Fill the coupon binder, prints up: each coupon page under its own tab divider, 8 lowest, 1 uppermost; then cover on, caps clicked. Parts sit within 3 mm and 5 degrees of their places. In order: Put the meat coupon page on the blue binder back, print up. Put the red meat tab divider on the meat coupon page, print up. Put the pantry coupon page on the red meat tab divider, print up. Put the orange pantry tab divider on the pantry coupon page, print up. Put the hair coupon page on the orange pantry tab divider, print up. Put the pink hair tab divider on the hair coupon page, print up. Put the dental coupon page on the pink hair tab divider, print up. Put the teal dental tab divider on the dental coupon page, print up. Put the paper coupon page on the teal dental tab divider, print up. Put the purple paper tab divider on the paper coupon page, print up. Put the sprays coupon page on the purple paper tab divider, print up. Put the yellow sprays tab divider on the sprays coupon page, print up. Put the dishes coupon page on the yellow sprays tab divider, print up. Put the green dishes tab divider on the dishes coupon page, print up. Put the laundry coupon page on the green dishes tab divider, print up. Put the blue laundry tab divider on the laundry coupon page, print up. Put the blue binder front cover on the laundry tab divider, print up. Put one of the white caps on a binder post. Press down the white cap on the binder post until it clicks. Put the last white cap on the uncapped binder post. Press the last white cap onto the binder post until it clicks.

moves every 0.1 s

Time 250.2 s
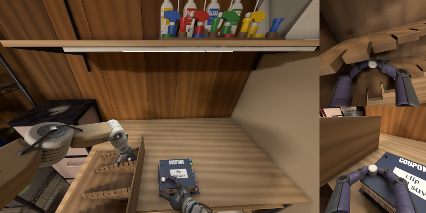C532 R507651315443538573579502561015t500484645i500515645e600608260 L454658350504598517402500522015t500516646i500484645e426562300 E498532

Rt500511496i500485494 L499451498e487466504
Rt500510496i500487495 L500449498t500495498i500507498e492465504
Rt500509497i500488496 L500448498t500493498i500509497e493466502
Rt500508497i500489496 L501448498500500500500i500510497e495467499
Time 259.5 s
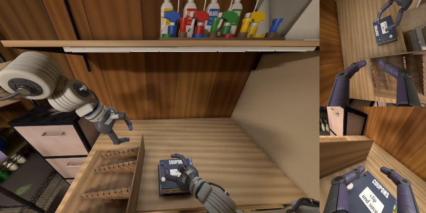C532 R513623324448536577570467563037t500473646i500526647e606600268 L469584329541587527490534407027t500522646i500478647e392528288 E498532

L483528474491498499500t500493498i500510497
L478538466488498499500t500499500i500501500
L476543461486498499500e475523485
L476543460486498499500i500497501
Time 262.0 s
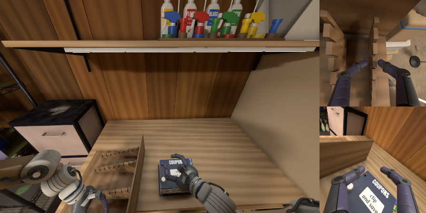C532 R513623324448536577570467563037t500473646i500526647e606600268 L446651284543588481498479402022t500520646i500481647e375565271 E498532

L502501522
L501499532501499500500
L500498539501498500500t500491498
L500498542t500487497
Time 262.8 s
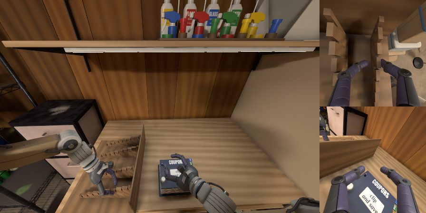C532 R513623324448536577570467563037t500473646i500526647e606600268 L446652312544588481501478402024t500522647i500481647e388564285 E498532

L499497540502498500500
L499498539501498500500t500490497
L500498538t500491497
L500497536501498501500
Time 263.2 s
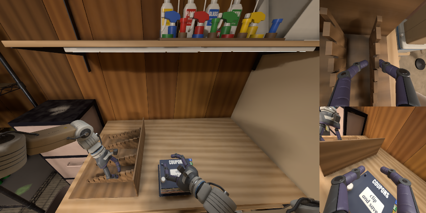C532 R513623324448536577570467563037t500473646i500526647e606600268 L445652328545587481503478403021t500518646i500481647e402563294 E498532

L500497530t500492497
L497491520
L492480511t500494498
L488474505t500494498
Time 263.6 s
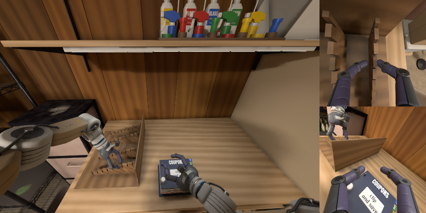C532 R513623324448536577570467563037t500473646i500526647e606600268 L444649336544588482504478402019t500517645i500481647e412561298 E498532

L488475502t500495498
L492482500t500504501
L497490499t500507502
Lt500507502
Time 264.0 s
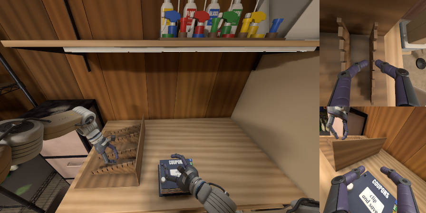C532 R513623324448536577570467563037t500473646i500526647e606600268 L440642338544588483504479402016t500514644i500481647e410556298 E498532

hold
hold
L501487497501500500500t500503500i500497500
L501475496501502500500
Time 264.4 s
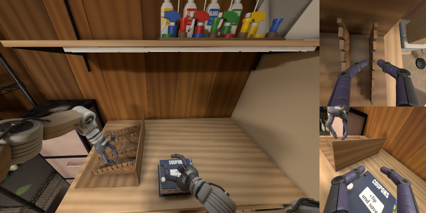C532 R513623323448536577570467563037t500473646i500526647e606600267 L440641338544588483504479402021t500519646i500481647e408555298 E498532

L505470490503511498500
L511473484505523497500i500499500
L515484478508533496500e502482502
L517495475509539496500e507486504
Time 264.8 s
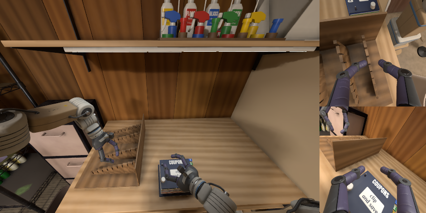C532 R513623324448536577570467563037t500473646i500526647e606600267 L444630333541588478474488404026t500522646i500478647e405547297 E498532

L518501473510543494500
L517503474510542493500
L517502474510542492500
L516503474509542492500
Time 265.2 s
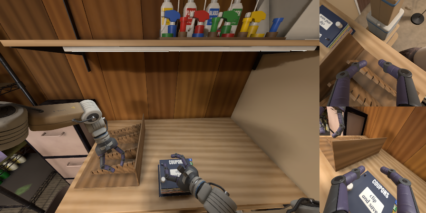C532 R513623324448536577570467563037t500473646i500526647e606600268 L451631321532589467421506438026t500522646i500478647e408543298 E498532

L516503476509541491500
L516504476508541490500
L516505476508541489500e515492504
L516506476508541488500
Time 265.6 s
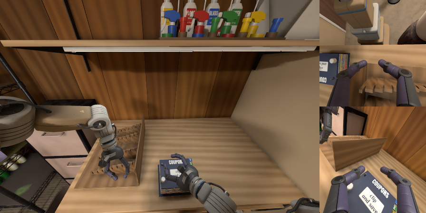C532 R513623324448536577570467563037t500473646i500526647e606600268 L458634312523590462403523496026t500522646i500478647e413541299 E498532

L516506476508542487500
L515507477508541487500
L514508477508541487500
L514509477507541487500e514504503
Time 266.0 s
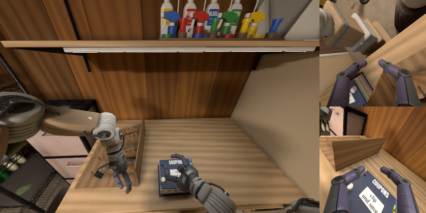C532 R513623324448536577570467563037t500473646i500526647e606600268 L463637303516590460421536549026t500522646i500478647e418539301 E498532

L515510478507541486500
L515511478507541486500
L514512479508540486500e512507503
L514513479508540485500e511509502
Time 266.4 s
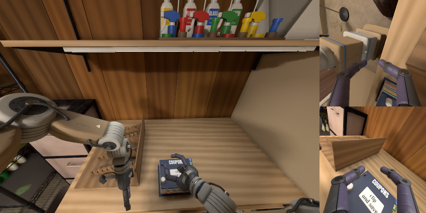C532 R513623324448536577570467563037t500473646i500526647e606600268 L470643293510592462479539590026t500522646i500478647e424541302 E498532

L514514478507541485500e514509502
L514514478508541486500e513513501
L514514479508541485500
L514514479508540485500
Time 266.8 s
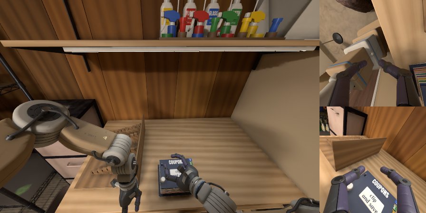C532 R513623324448536577570467563037t500473646i500526647e606600268 L476649284509594467543526586026t500522646i500478647e429546302 E498532

L514515479509540485500
L514517479509538486500e512518499
L515524477507531488500e512529497
L516530476505522491500e510537495
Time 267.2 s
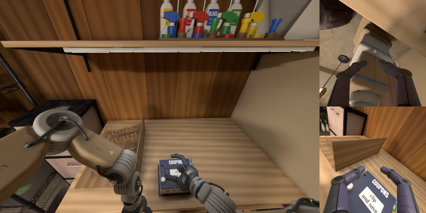C532 R513623324448536577570467563037t500473646i500526647e606600268 L482657277511595472583507556026t500522646i500478647e435554302 E498532

L515532477503512495500e510545491
L512531480e508541489
L510530481e507538487
L510530481e508536485
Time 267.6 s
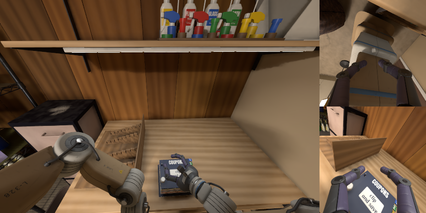C532 R513623324448536577570467563037t500473646i500526647e606600268 L489672267512596473590501543026t500522646i500478647e439571297 E498532

L509529484e507533485
L506526489501500500500e504528485
L504522492e501525486
L502517495e499519488
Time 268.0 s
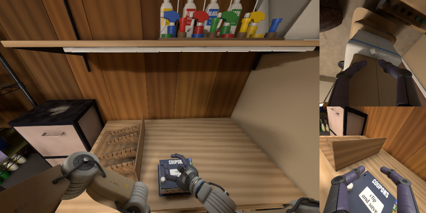C532 R513623324448536577570467563037t500473646i500526647e606600268 L492684262512596473591501542026t500522646i500478647e442584291 E498532

L500510497e498511493
L499503499
hold
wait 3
L499499500
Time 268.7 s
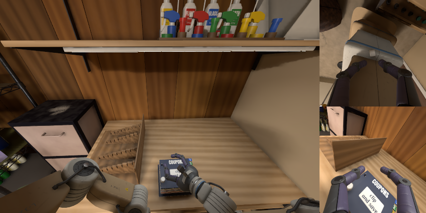C532 R513623324448536577570467563037t500473646i500526647e606600268 L492687261512596474590500543026t500522646i500478647e441587289 E498532

L498499500
hold
hold
hold
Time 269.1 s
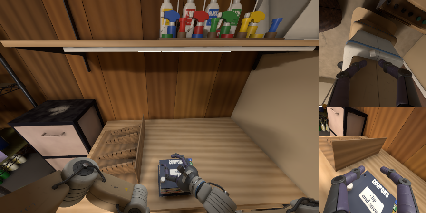C532 R513623324448536577570467563037t500473646i500526647e606600268 L492687261512596474590500543026t500522646i500478647e441587289 E498532

L500506498500501500500
L501514497
L501518496500501499500e504513489
L501517496500501499500e501515487
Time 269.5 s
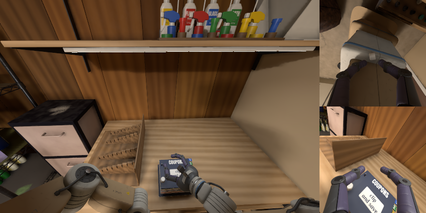C532 R513623324448536577570467563037t500473646i500526647e606600268 L493692261512596473591500541026t500522646i500478647e443590286 E498532

L500514497e502512489
L499511497e503508493
L500508498e503507494
L500507498e502507494
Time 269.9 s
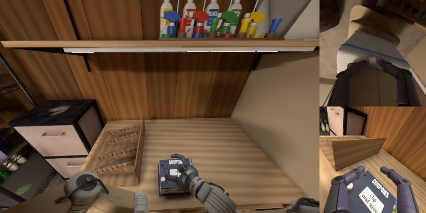C532 R513623324448536577570467563037t500473646i500526647e606600268 L493698260512596473591500541026t500522646i500478647e444595282 E498532

L500504498e501504496
Le501501499
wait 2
Lt500496500i500505500
hold
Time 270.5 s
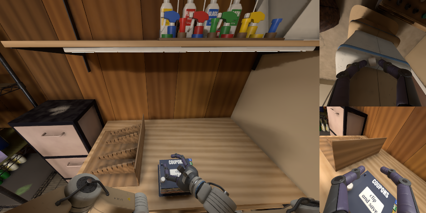C532 R513623324448536577570467563037t500473646i500526647e606600268 L493699259512596473591500541025t500521646i500479647e444596281 E498532

Li500505500
Lt500496501i500505500
Lt500497499i500505498
Lt500488496i500518493
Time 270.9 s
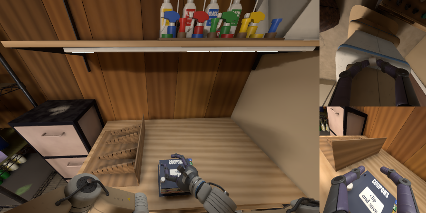C532 R513623324448536577570467563037t500473646i500526647e606600268 L493699259512596473591500541016t500517646i500484647e444596281 E498532

Lt500483492i500526487
Lt500484493i500523489
Li500522490
Lt500486494i500521491
Li500520491
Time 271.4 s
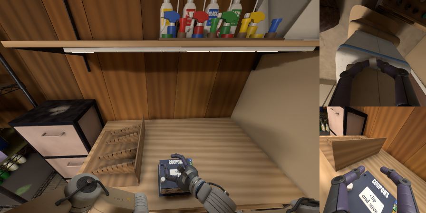C532 R513623324448536577570467563037t500473646i500526647e606600268 L493699260512596473591500541011t500515645i500487646e444596281 E498532

Lt500487495
Li500519492
Lt500488495i500518492
Li500517492
R503497499500500502500 L499494500t500489496i500516493
R511494500500499507500 L498486501t500490496
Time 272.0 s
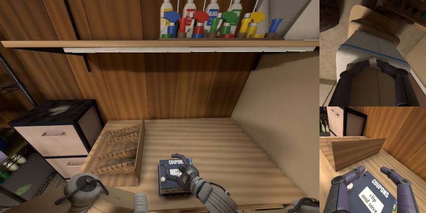C532 R515623324447535577571469563037t500473646i500526647e607600268 L493698260512596473591500541012t500515645i500487646e444595282 E498532

R521490500499499512500 L497479503i500515494
R529487501499499516500 L496475505
R534484501499498518500 L495469508
R535484501498497519500 L492463512
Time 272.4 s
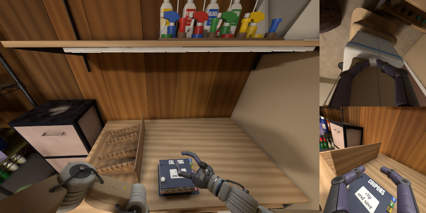C532 R527617325438523575575487565037t500473646i500526647e621590263 L491686263512596474591499541012t500515645i500487646e439590287 E498532

R530486501498498517500 L490459516i500514494
R522489501499499513500 L488457519
R512493500500499508500 L487457520
R505496499 L488456520
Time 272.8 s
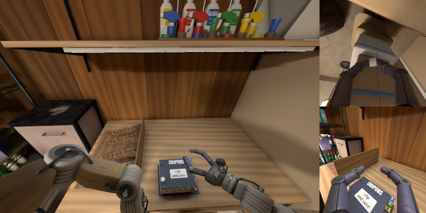C532 R536613325434513574575501567037t500473646i500526647e630581258 L486668271513596474591499541012t500515645i500487646e431578295 E498532

L491454521498498499500
L496453522497494498500
L504453521495489496500
L512454520493483493500
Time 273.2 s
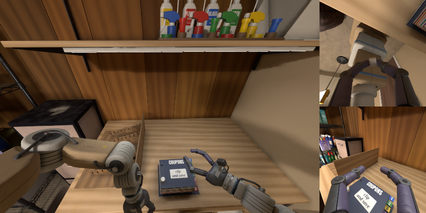C532 R536613325434513574575501567037t500473646i500526647e630581258 L487648281521594471585497552012t500515645i500487646e423566299 E498532

L518455520491478491500
L521456521489476490500
L522457522487474489500
L522459523485473489500
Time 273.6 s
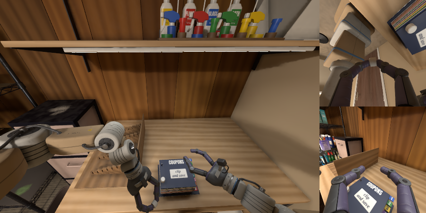C532 R536613325434513574575501567037t500473646i500526647e630581258 L497629290545584469560498580012t500515645i500487646e415561299 E498532

L521461524484473488500
L520462526482473488500
L519467526481473489500
L517473526481474489500
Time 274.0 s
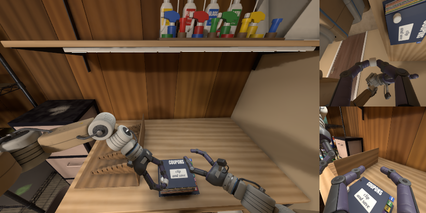C532 R536613325434513574575501567037t500473646i500526647e630581258 L507614302569566472525515596012t500515645i500487646e410564297 E498532

L516477527479474489500
L514482526478475489500
L513487527478476489500
L511492527477476489500
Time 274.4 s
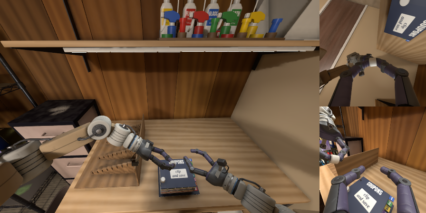C532 R536613325434513574575501567037t500473646i500526647e630581258 L513607314587546482495545589012t500515645i500487646e408572293 E498532

L509497526477477490500
L508501526476478489500
L507505527476479488500
L506509527475479488500
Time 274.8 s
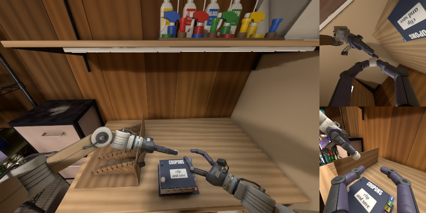C532 R536613325434513574575501567037t500473646i500526647e630581258 L517608327596527498480575563012t500515645i500487646e411583288 E498532

L506512526475479489500
L505514525475480488500
L503513522478482489500
L502511517483486492500
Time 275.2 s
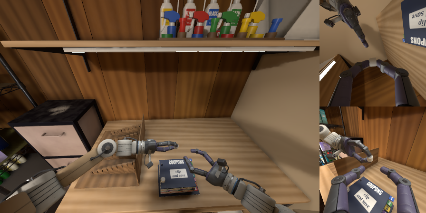C532 R536613325434513574575501567037t500473646i500526647e630581258 L519613338597515517481595526012t500515645i500487646e416594282 E498532

L501506509490491495500
L500502503496496498500
hold
hold
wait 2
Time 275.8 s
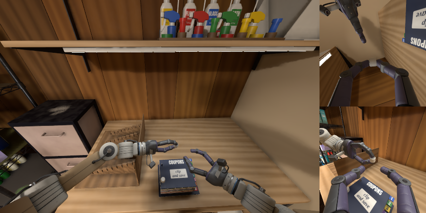C532 R536613325434513574575501567037t500473646i500526647e630581258 L520615340597513522483597519012t500515645i500487646e418597280 E498532

hold
L499497498
hold
hold
hold
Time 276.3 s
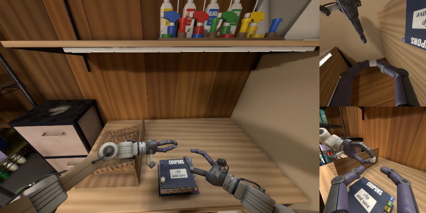C532 R536613325434513574575501567037t500473646i500526647e630581258 L520615340597513522482597519012t500515645i500487646e418597280 E498532

R493497505499500498500e497498510
R487496512497500497500
R484497517496500497500
R482499519497500498500
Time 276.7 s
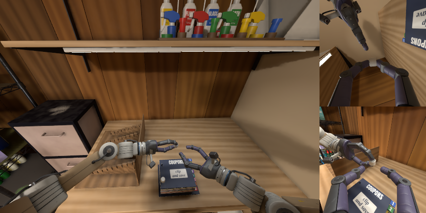C532 R531613331434518573575501567037t500473646i500526647e628581263 L520615340597513522482597519012t500515645i500487646e418597280 E498532

R481501518
R483502516
R485502514
R488501511
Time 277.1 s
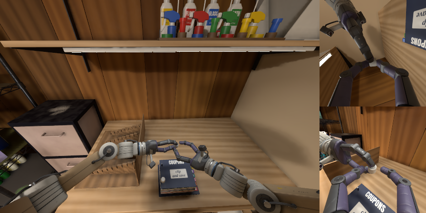C532 R525614338434519573575502567037t500473646i500526647e622584270 L520615340597513522482597519012t500515645i500487646e418597280 E498532

R493501506
R497499501
hold
hold
R500500498t500505500i500494500
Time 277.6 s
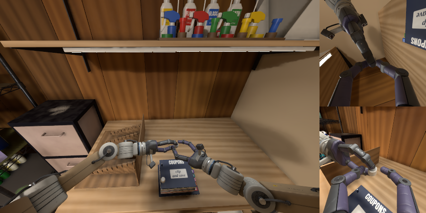C532 R523615339434519573575502567037t500473646i500526647e620585271 L520615340597513522482597519012t500515645i500487646e418597280 E498532

R500500497
R500500497t500505500i500494500
Rt500505500i500494500
Rt500505500
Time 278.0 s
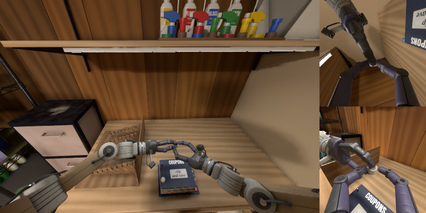C532 R524615339434519573575502567026t500478646i500521647e620585271 L520615340597513522482597519012t500515645i500487646e418597280 E498532

Rt500504499i500493498
Rt500511496i500483493
Rt500501500i500499500
hold
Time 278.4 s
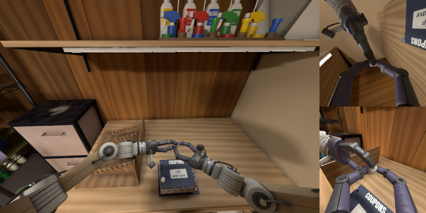C532 R524615339434519573575502566016t500483645i500515646e620585271 L520615340597513522483597519012t500515645i500487646e418597280 E498532

Rt500503499i500495498
Rt500507498i500489496 Lt500493497i500511496
Rt500506498i500490496 Lt500497499i500504499
Ri500492497 Lt500501500i500499500
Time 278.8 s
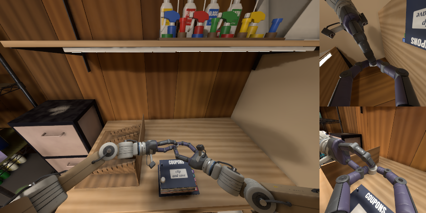C532 R524615339434519573575502567017t500483646i500516646e620585271 L520615340597513522482597519012t500515645i500486646e418597280 E498532

Rt500504499 Lt500503500i500497500
Ri500493498 Lt500505500i500495500
Lt500512500i500487500
Ri500494498 Lt500510500i500489500
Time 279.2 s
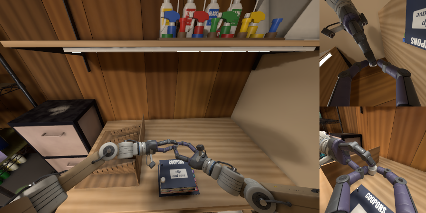C532 R524615339434519573575502567017t500483646i500516646e620585271 L520615340597513522482597519024t500521646i500481646e418597280 E498532

Rt500503499i500495499 Li500492500
Ri500496499 Lt500502500
Rt500502499i500497499
hold
